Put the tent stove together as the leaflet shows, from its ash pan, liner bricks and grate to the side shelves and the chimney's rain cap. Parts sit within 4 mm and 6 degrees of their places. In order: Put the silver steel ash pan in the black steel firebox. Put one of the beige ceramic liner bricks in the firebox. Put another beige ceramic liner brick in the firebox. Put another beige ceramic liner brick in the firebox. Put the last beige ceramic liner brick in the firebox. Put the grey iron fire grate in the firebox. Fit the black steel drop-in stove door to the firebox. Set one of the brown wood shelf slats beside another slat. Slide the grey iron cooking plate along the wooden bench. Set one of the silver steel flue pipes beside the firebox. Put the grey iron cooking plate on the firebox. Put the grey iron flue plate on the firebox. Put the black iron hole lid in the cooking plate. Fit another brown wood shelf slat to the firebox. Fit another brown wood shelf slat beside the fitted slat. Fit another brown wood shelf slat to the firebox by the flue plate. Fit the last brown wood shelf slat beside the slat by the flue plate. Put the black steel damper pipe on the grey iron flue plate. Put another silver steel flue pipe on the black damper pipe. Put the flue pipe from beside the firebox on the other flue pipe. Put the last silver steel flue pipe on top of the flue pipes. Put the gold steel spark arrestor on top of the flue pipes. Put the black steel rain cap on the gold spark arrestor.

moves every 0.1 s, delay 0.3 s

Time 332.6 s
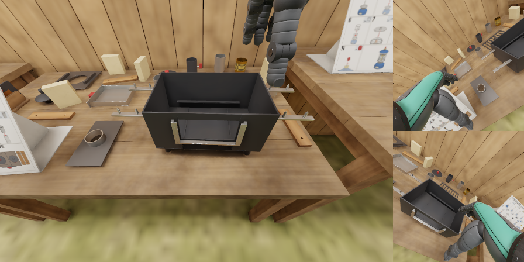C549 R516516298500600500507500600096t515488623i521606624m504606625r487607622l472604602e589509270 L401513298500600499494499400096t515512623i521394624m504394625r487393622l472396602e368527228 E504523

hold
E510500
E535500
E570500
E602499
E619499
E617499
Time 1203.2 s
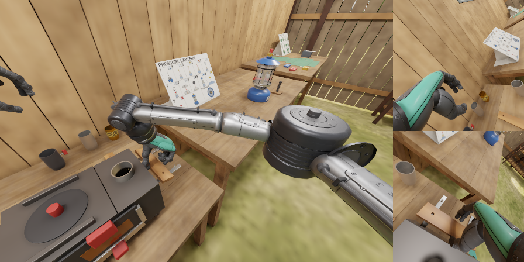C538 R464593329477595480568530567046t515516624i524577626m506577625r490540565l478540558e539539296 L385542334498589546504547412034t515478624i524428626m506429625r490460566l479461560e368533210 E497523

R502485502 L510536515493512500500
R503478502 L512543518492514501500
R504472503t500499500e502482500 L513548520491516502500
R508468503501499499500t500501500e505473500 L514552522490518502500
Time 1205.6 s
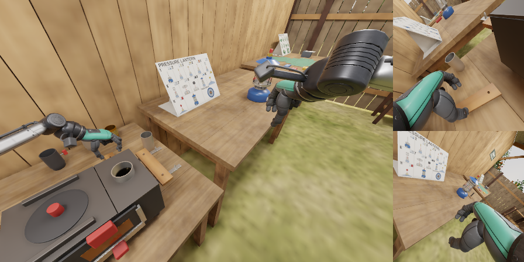C538 R556551340504597525519475595046t516516624i524577626m506577625r490540566l479540559e617526255 L404615359500600500430500429054t515488624i524419626m506419625r490460566l479461560e385552262 E497523

R550489505509491499500
R543491504508492500500
R536492503506494500500
R525494502504496500500
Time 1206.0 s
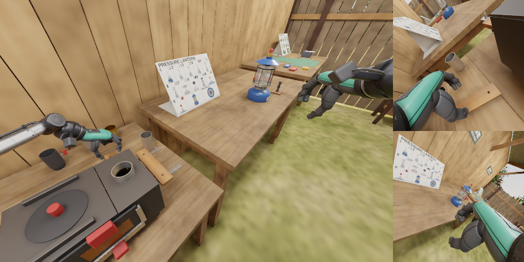C538 R579545343501592539504461592046t516516624i524577626m506577625r490540566l479540559e624534234 L404615359500600500430500428054t515488624i524419626m506419625r490460566l479461560e384552262 E497523

R512497501502498500500
hold
hold
hold
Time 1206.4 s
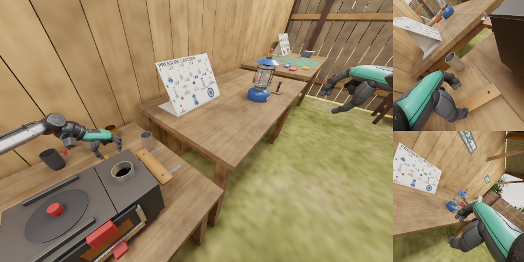C538 R594542344498588547496453588046t516516624i524577626m506577625r490540566l479540559e625537225 L404615359500600500430500428054t515488624i524419626m506419625r490460566l479461560e384552262 E497523

hold
L500508499
R500499500 L500517498500501500500
L500525497
L500527498500501500500
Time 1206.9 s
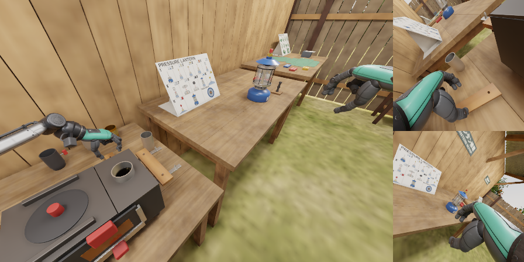C538 R595542344498588547495453588046t516516624i524577626m506577625r490540566l479540559e625537224 L404615359500600500430500428054t515488624i524419626m506419625r490460566l479461560e384552262 E497523

L500526499
L500521500
L500516500
L500511499
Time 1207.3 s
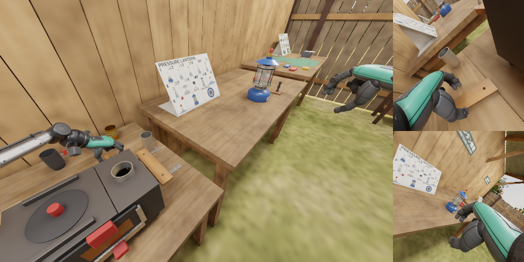C538 R595542345498588547495453588046t516516624i524577626m506577625r490540566l479540559e625537225 L404625358500600500429500429054t515488624i524419626m506419625r490460566l479461560e386556262 E497523

L500506499
hold
hold
hold
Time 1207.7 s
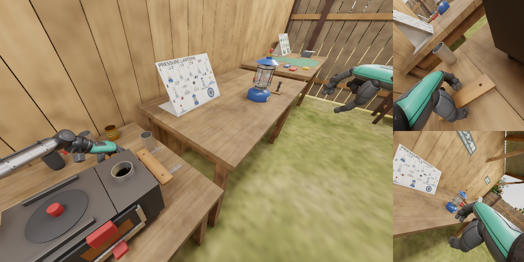C538 R595542345498588547495453588046t516516624i524577626m506577625r490540566l479540559e625537225 L404631358500600500429500430054t515488624i524419626m506419625r490460566l479461560e388559264 E497523

Lt500493500i500505500m500505500
hold
Li500505500m500505500
Lt500496500i500505500m500505500
Lt500496500i500505500m500505500
Lt500496500i500505500m500505500
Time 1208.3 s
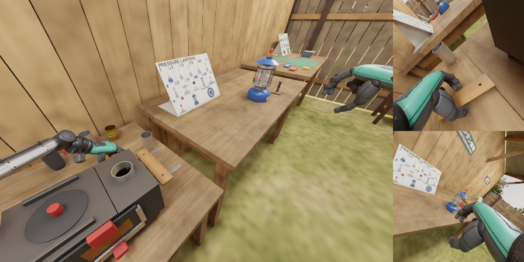C538 R595542345498588547495453588046t516516624i524577626m506577625r490540566l479540559e625537225 L404631358500600500429500429046t515483624i524422626m506422625r490460566l479461560e389559264 E497523

Lt500501500i500506500m500502500
Lt500492499i500504499m500503499r500500499
Lt502476494i499510497m500510496r500500497l500500498
Lt504462487i498516495m500516494
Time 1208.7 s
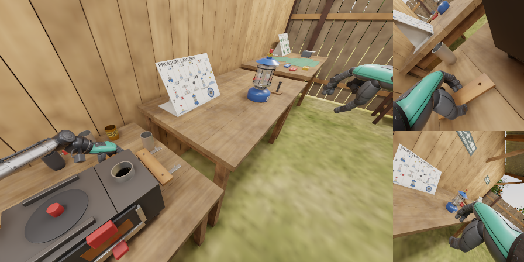C538 R595542345498588547495453588046t516516624i524577626m506577625r490540566l479540559e625537225 L404631358500600500429500429038t515480625i524427626m506427626r490460566l479461560e389559264 E497523

Lt504461485i498518495m499518493r500500497l501500497
L500499500t504461485i498520494m499519493r500500497
Lt504462485l501499498
Lr500500497l500500498
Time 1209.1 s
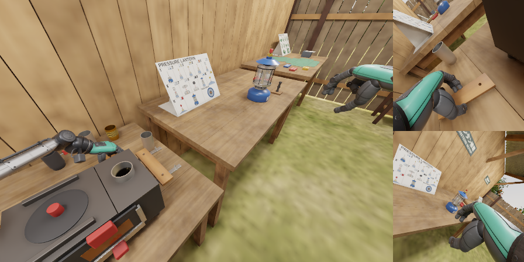C538 R595542345498588547495453588046t516516624i524577626m506577625r490540566l479540559e625537225 L404631358500600500429500429034t515478624i524429625m506429625r490460564l479461558e389559264 E497523

Ll500500498
Lr500500497l500500498
L500497500
L500494500r500499498l500499498
L500489500
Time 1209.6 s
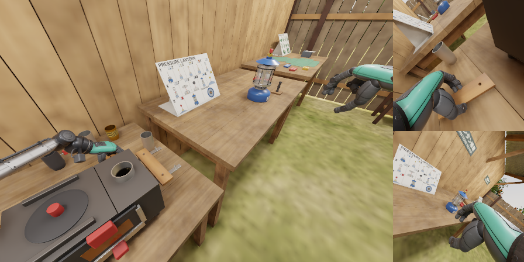C538 R595542345498588547495453588046t516516624i524577626m506577625r490540566l479540559e625537225 L403631358500600500429500429034t515477624i524429625m506429625r490460560l479460555e389559264 E497523

L500484499
L500484499r499499499l500499499
L500490499
L500497500
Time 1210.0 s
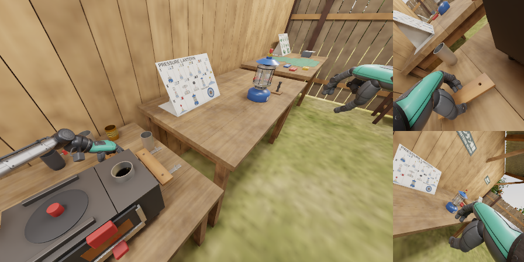C538 R595542345498588547495453588046t516516624i524577626m506577625r490540566l479540559e625537225 L404629358500600500429500429034t515477624i524429625m506429625r491459558l479459552e388558263 E497523

Lr500499499
hold
L500492500
L500479500
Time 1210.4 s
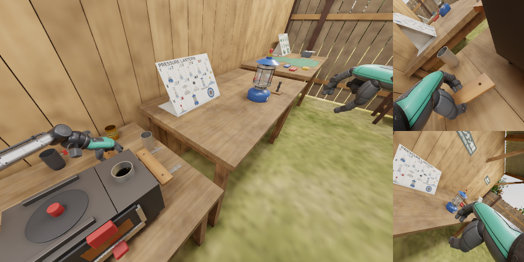C538 R595542345498588547495453588046t516516624i524577626m506577625r490540566l479540559e625537225 L404625358500600500429500429034t515477624i524429625m506429625r490458557l478458552e387557262 E497523

L500465500e492483497
Re500503500 L501456499
L501447499
L501442499
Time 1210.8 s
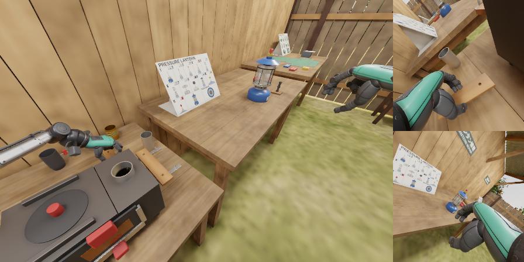C538 R595542345498588547495453588046t516516624i524577626m506577625r490540566l479540559e625537224 L403622358500600500429500429034t515477624i524429625m506429625r490457556l478458551e386555262 E497523

L505436498e495477498
L513438495e496477498
L525445492500501499500e496480497
L539458488
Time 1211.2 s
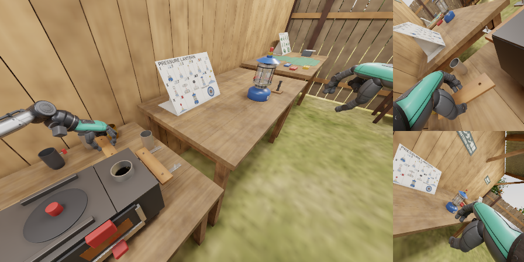C538 R595541344498588547495453588046t516516624i524577626m506577625r490540566l479540559e625537224 L404601358500600501429500429034t515477624i524429625m506429625r490457556l478458551e382547259 E497523

L551473485
L558487483
L561497481
L561502481e503498505
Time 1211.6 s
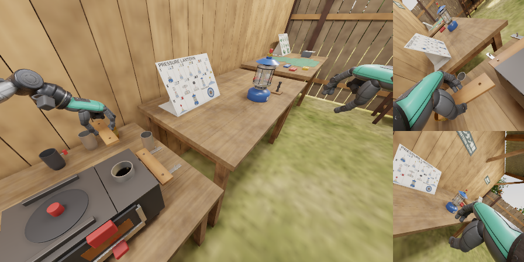C538 R595542344498588547495453588046t516516624i524577626m506577625r490540566l479540559e625537225 L413579355501600501429501430034t515477624i524429625m506429625r490457556l478458551e380540258 E497523

L561505482e506498509
L559506482e508500511
L555508483e510502513
L549511485500500499500e510503513
